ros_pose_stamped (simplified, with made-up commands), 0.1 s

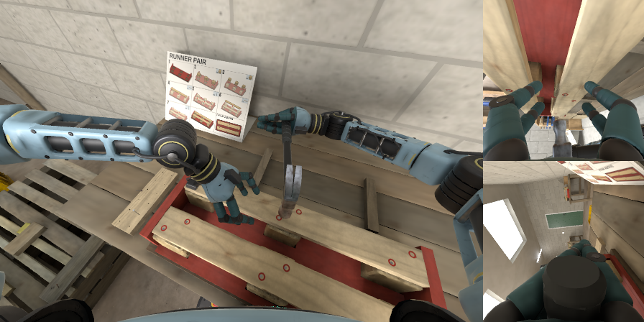R 581 -74 178, 15 99 1, -10 3 -99, 0, tips 19 23 127, 19 32 141, -19 14 140, -19 -11 140. L 315 -12 125, -13 -56 -82, 97 -23 1, 60, tips 19 38 131, 19 -38 131, -19 -38 131, -19 38 131. Base. Head 0 50. Camera 128 0 517, 64 0 -77, 0 -100 0
right_pose: {position: {x: 0.5806, y: -0.0739, z: 0.1775}, orientation: {x: -0.697, y: 0.089, z: -0.019, w: 0.711}}
right_gripper: {position: 0.0000}
right_thumb: {thumb_x: 0.0185, thumb_y: 0.0230, thumb_z: 0.1270}
right_index: {index_x: 0.0186, index_y: 0.0323, index_z: 0.1412}
right_middle: {middle_x: -0.0186, middle_y: 0.0144, middle_z: 0.1399}
right_ring: {ring_x: -0.0186, ring_y: -0.0105, ring_z: 0.1398}
left_pose: {position: {x: 0.3147, y: -0.0118, z: 0.1245}, orientation: {x: 0.748, y: 0.591, z: -0.235, w: 0.189}}
left_gripper: {position: 0.0601}
left_thumb: {thumb_x: 0.0185, thumb_y: 0.0380, thumb_z: 0.1309}
left_index: {index_x: 0.0186, index_y: -0.0383, index_z: 0.1311}
left_middle: {middle_x: -0.0186, middle_y: -0.0379, middle_z: 0.1312}
left_ring: {ring_x: -0.0186, ring_y: 0.0376, ring_z: 0.1308}
base: {forward: 0.0000, left: 0.0000, turn_left: 0.000}
head: {pan: 0.002, tilt: 0.880}

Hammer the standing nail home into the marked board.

right_pose: {position: {x: 0.5848, y: -0.0751, z: 0.1684}, orientation: {x: -0.703, y: 0.101, z: -0.013, w: 0.704}}
right_thumb: {thumb_x: 0.0179, thumb_y: 0.0562, thumb_z: 0.0899}
right_index: {index_x: 0.0186, index_y: -0.0254, index_z: 0.1236}
right_middle: {middle_x: -0.0186, middle_y: 0.0122, middle_z: 0.1400}
right_ring: {ring_x: -0.0186, ring_y: -0.0107, ring_z: 0.1396}
left_pose: {position: {x: 0.3175, y: -0.0118, z: 0.1236}, orientation: {x: 0.748, y: 0.592, z: -0.236, w: 0.189}}
left_gripper: {position: 0.0598}
left_thumb: {thumb_x: 0.0185, thumb_y: 0.0378, thumb_z: 0.1309}
left_index: {index_x: 0.0186, index_y: -0.0382, index_z: 0.1312}
left_middle: {middle_x: -0.0186, middle_y: -0.0384, middle_z: 0.1310}
left_ring: {ring_x: -0.0186, ring_y: 0.0380, ring_z: 0.1309}
head: {pan: 0.000, tilt: 0.881}
